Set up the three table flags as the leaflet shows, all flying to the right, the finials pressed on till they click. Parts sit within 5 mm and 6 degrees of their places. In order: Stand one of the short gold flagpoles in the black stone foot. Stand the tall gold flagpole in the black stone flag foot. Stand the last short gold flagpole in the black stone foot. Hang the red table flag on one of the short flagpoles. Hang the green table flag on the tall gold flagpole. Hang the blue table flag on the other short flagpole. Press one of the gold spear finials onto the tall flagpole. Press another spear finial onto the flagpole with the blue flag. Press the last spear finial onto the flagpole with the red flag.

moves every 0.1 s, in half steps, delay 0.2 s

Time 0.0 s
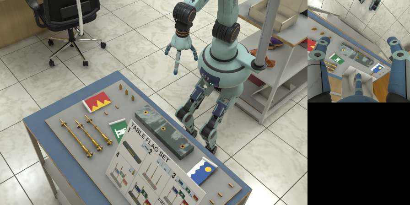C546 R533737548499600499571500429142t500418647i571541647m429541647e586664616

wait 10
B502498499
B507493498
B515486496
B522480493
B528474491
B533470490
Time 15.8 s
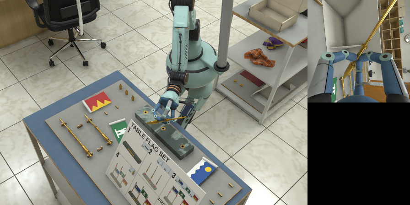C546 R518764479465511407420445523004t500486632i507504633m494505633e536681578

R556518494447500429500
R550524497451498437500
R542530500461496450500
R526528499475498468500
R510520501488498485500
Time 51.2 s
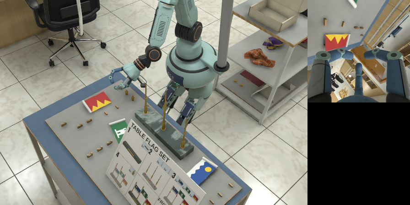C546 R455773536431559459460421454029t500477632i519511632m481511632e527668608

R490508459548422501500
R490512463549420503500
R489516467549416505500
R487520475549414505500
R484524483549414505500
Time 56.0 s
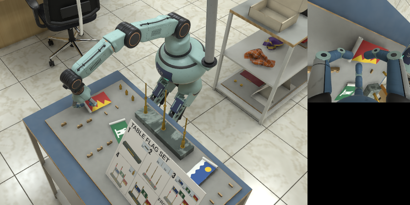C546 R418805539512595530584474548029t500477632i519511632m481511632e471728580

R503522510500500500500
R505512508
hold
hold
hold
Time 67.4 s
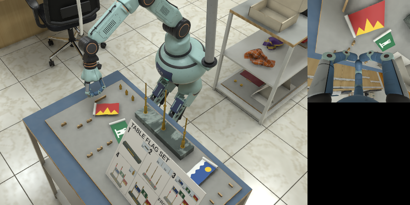C546 R430780529506596473577478440016t500483633i513508632m486508632e484689598

R485554508509420489500
R493554507505436491500
R502552504501456494500
R504540502500476498500
R504522502
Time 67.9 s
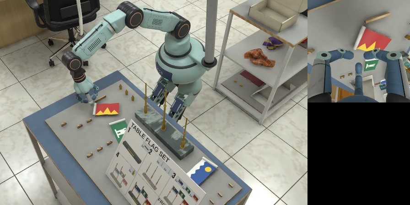C546 R427795531526596493597474499028t500478633i519511633m481511633e473710589

R504508500
R502502500
hold
hold
hold
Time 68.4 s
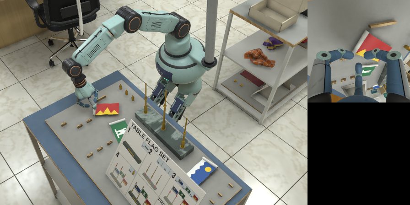C546 R428799531526596495596474505028t500478633i519511633m481511633e472711589

hold
R498500500
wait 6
R500508504
R503518510
R506530516
R508538517
R509540513
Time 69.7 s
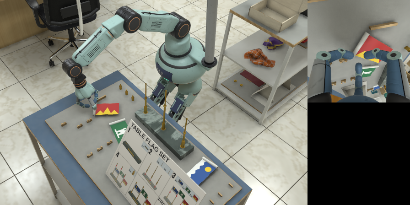C546 R428803533526596495596474505028t500478633i519511633m481511633e472710589

R511534505
R510522501
R508512499
R504506500
R502504500
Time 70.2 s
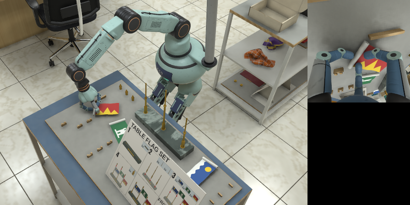C546 R430811535526596495596474505028t500478633i519510632m481511633e472711589

R502504500502500500500i501501501
Ri501501502
Ri502502502
R500502500
Rt500505500i498499502m504498500
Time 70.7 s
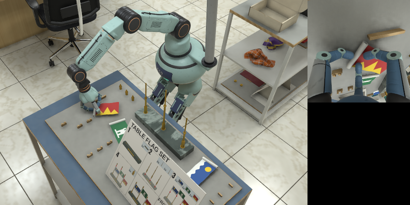C546 R431811535526596496596474505027t500478633i518510631m481511633e472711589

R500504500i497498501
R500506500t500505500m505497500
Rt500499500i497498501m504497500
Ri497498501m504497500
R502506500m504498500
Ri497498502m504498501
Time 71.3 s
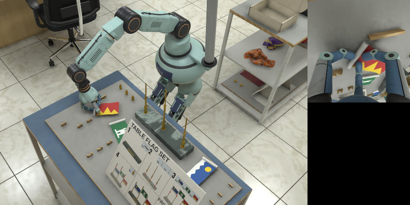C546 R431811535526596496596474505018t500481633i514508631m487508632e472711589

Rm504498501
Ri498498502m503498501
R500506500500500500500i497498502m501499501
Rm499501501
Ri497498501
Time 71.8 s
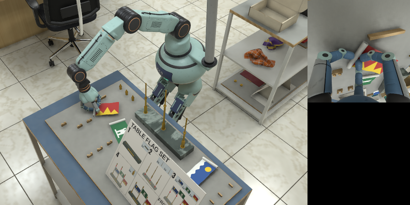C546 R431811535526596495596474505010t500480633i508505631m492505632e472711589

Ri497498501
R500504500i497497501
R500500498t500503499i500499500m501499500
R500496498t500505498i499498498m503498498
R500494498i499498498
R500494500m504498498
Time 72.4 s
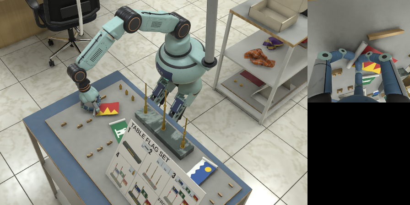C546 R431810535526596496596474505008t500481633i505505632m492505632e472711589

Rt500504498m503498498
hold
hold
Rt500503498i500498499m501499498
Rt500501499i505501500m496502500
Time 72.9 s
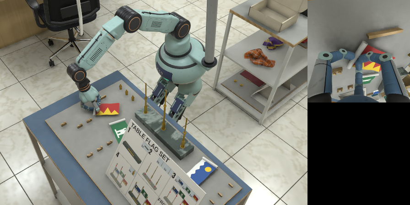C546 R431810535526596496596474505008t500481633i506505632m492505632e472710589

Rt500498500i511505501m491505501
Rt500496500i513506501m489506501
hold
Rt500498500m496502500
hold
hold
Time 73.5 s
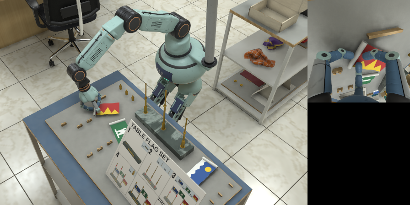C546 R431810535526596496596474505027t500478633i518510632m482511633e472710589

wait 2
R500502500502500498500
R502506498502498496500
R502508498501498494500
R500508498503498494500
hold
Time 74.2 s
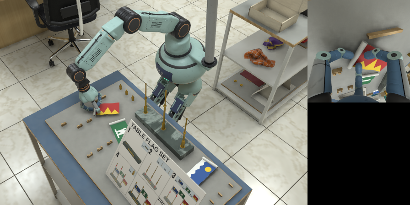C546 R431811535529596497596471506028t500478633i519511632m481511633e471713588

hold
R502504500
hold
Rt500505500i496498500m504497500
hold
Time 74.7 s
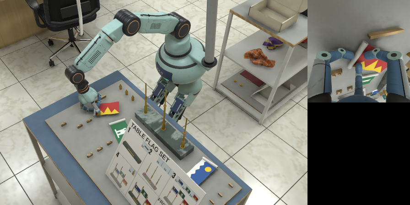C546 R431811535530595498595470506028t500479632i519511632m481511633e471714588

Rt500505500i496498500m504498500
Rt500501500i496498501m505498500
Rt500499500i497497501m504498500
Ri496497501m504497500
Ri496497501m504497500
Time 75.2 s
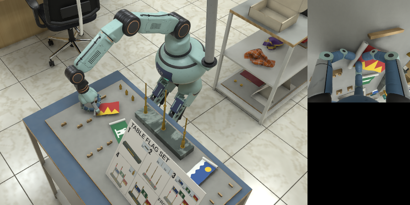C546 R431811535530595498595470506016t500482633i513508632m488507633e471714588

Ri496498501m504498500
Ri496498500m504498500
Ri496498500m504497500
Ri496497501m504497500
Ri501500501m504497500
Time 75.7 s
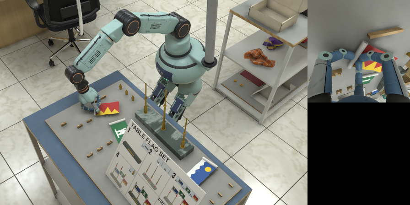C546 R431811534530595498595470506009t500481633i507505632m492505633e471714588

Rt500503498i499499498m502499498
Rt500504498i498498497m503498497
Rt500505498i497498498
Rm503497498
hold
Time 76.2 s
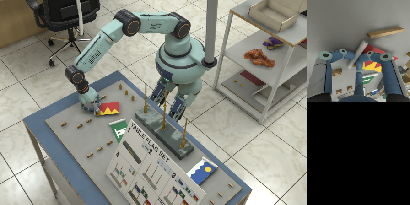C546 R431811534530595498595470506008t500482633i507505632m493505633e471714588

hold
R500502500
R500498500
R500494500
R500490500
R500486500
R500484500
R500482500
R500482500
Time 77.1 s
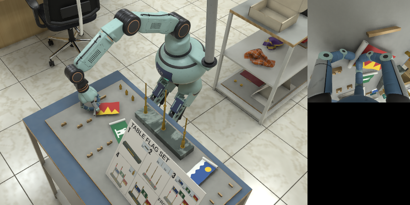C546 R431808534530595498595470506008t500482633i507505633m493505633e471713588

R500488500
hold
hold
hold
hold
hold
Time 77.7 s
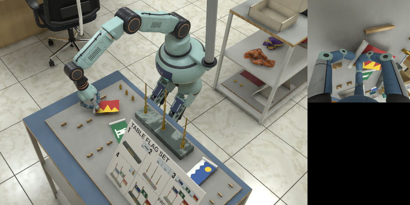C546 R431805534530595498595470506008t500482633i507505633m493505633e472712588

hold
Rt500506497i495496496m506495495
Rt500508496i492494493m508494493
Ri491494493m509493493
Rt500508495
Rm508494493
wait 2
R500496500
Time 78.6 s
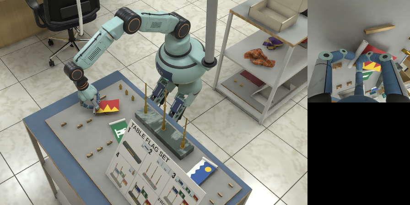C546 R431805534530595498595470506007t500482633i506505632m494505632e472712588

R500488500
R500474500500502500500
R502462498498508502500
R507448493496538504500
R515440488497568506500
R519442486494582505500
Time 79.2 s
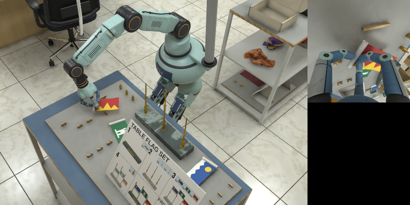C546 R431799534529596495596471500007t500482633i506505632m494505632e475705591

R521446486490586503500
R522450484488588503500
R526452481484586502500
R528450481480586500500
R531450485478586498500
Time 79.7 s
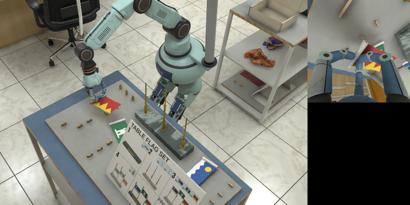C546 R437782529509594467564469429007t500482633i506505632m494505632e488684601

R531450489473584495500
R533448493469582493500
R534450495465578491500
R536452496461576490500
R538452496455574488500
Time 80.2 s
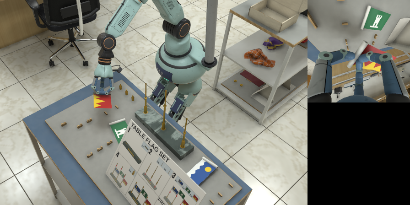C546 R445768525480582447497445416007t500482633i506505632m494505632e506670613

R538454498452570487500
R530462501458556486500
R524468500463542490500
R524470498463536490500
R528468497461536488500
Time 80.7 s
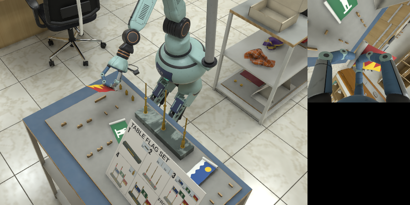C546 R453757525456565438452425455007t500482633i506505632m494505632e517664623

R536460502446546483500
R543452508434552481500
R545446512425554477500
R541446512421550476500
R538448514417548476500
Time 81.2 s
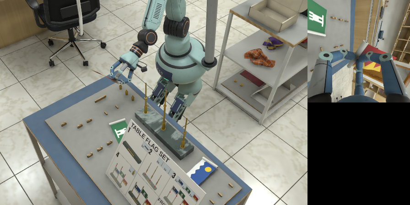C546 R462746527438541433433428518007t500482633i506505632m494505632e522662630

R536450515420542480500
R536452515420538482500
R531460513430530487500
R523474508451520491500
R515484505469512495500
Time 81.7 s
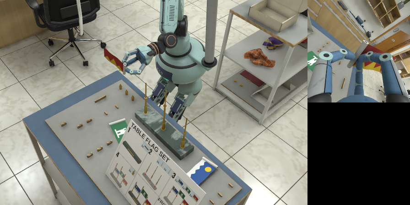C546 R472731531418511443442482580007t500482634i506505632m494505632e523663627

R506494501486506499500
hold
hold
hold
B499501500
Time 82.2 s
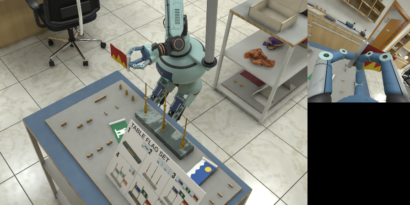C546 R474728533414503448448501586007t500482634i506505632m494505632e523663624

B496506500
B490514500
B485522500
R508498499 B481527500
B481529500
B483526500
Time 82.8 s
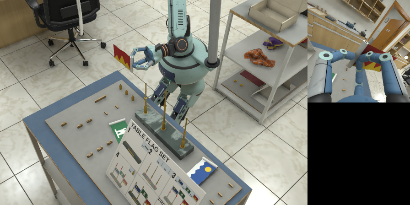C546 R484728530414503448448500586007t500482634i506505632m494505632e533663621

B487520500
B492511500
hold
hold
hold
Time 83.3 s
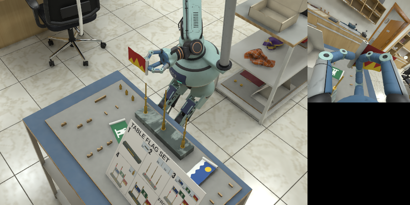C546 R495728527414503448448500586007t500482634i506505632m494505632e544663618

hold
hold
hold
hold
hold
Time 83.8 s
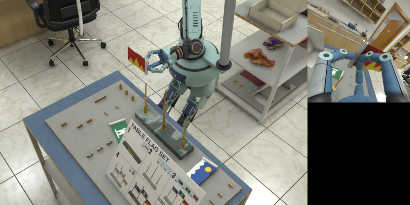C546 R494728527414503448448500586007t500482634i506505632m494505632e543663618

R500508500
R500516500
R498526498
R498532498
R500528500
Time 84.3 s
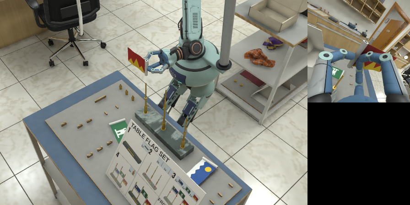C546 R494731527414503448448500586007t500482634i506505632m494505632e543664615

R500518500
R500510500
hold
hold
hold
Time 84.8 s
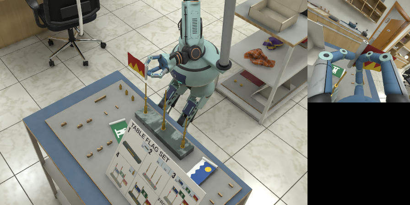C546 R494736527414503448448500586007t500482634i506505632m494505632e543665611

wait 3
R508512503t500507495i494495494m507495494
R515522507500498500500t500507496i495495496m506495495
R506522503t500506496i495496496m505495495
R494520501m505496496
R488518499i496496496m504496496
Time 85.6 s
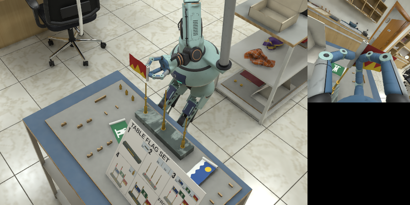C546 R496739528415503448448500585007t500482634i506505632m494505632e543666609

R488514499t500505497i496496497
R492510501
R498510500m504496497
R502516500i497497497
R504520500
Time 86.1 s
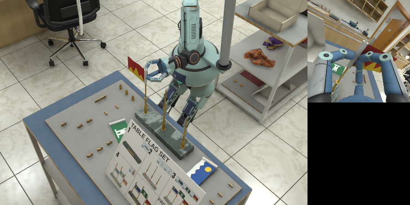C546 R493743528415503448448500585007t500482634i506505632m494505632e542667605

R504514500
hold
hold
hold
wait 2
R500514500
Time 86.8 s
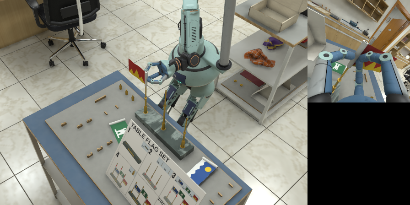C546 R494746528415503448448500585007t500482634i506505632m494505632e542668602

R500532500
R500554498
R500568498500500502500
R500570498
R500562498
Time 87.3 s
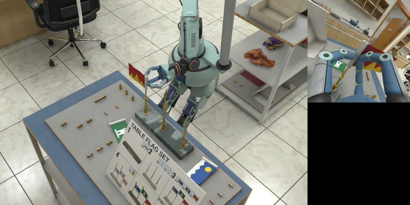C546 R494759527415502447447500585007t500482634i506505632m494505632e541674591

R500542500
R500522502
R500508502
R500502500
hold
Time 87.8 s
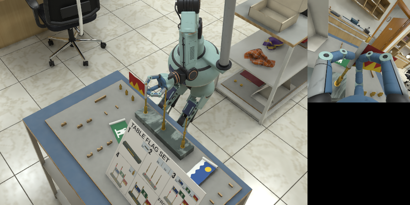C546 R494766527415502448448500585007t500482634i506505632m494505632e540681580

hold
Rt500504497i498498498m502497497
Rt500501498i504501500m496501499
Rt500498499i511505501m489505500
Rt500496500i512506501m488506501
Rt500496500i510505501m490505501
Rt500498500m495503501
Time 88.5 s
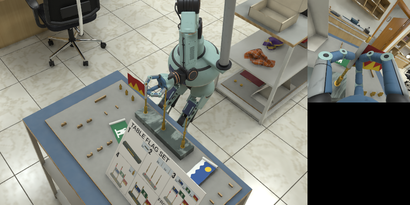C546 R494766527415502448447500585020t500480633i514508632m486508632e540681580

Rm498501500
hold
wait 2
R504500504
R511496509
R522488522502504500500
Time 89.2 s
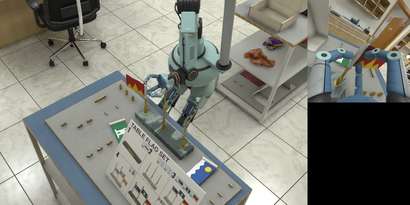C546 R494766527415502448448500585029t500478633i519511633m481511632e540681580

R528478537506512497500
R516466559513526491500
R500460576520536482500
R494470585525536469500
R492492585526532459500
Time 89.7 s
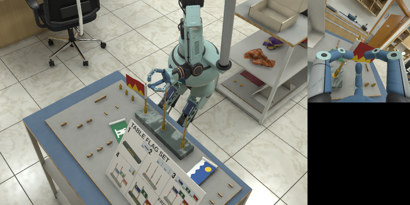C546 R498761538409509459459496591029t500478633i519511633m481511632e545672594

R475522571530520455500
R453544553532506455500
R434552541530496463500
R425554538527488471500
R422554542526486477500
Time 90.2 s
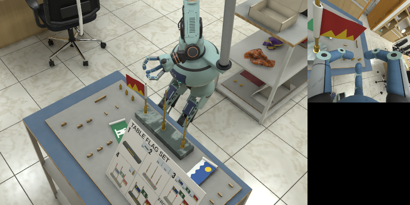C546 R488768558416552484470479593029t500478633i519511633m481511632e542664617

R422554548526484479500
R424552548526478479500
R426550544524472478500
R425542534520466478500
R422532522520456478500
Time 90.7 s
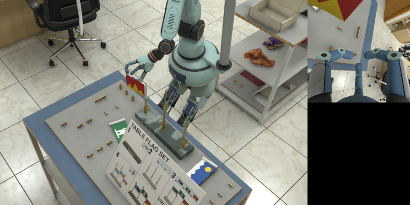C546 R467783570432571486448465578029t500478633i519511633m481511632e536665617

R420514502518444482500
R414500488517434486500
R417482476515430490500
R420468464516424496500
R425464453516420502500
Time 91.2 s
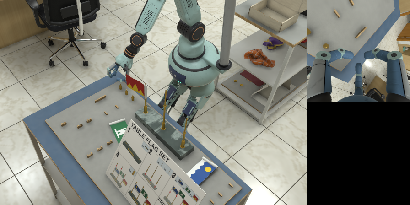C546 R447787570453583472415465538029t500478633i519511633m481511632e523669616

R433472450517418506500
R439482450519416508500
R445492451519414510500
R451504451519412510500
R457512450517412512500
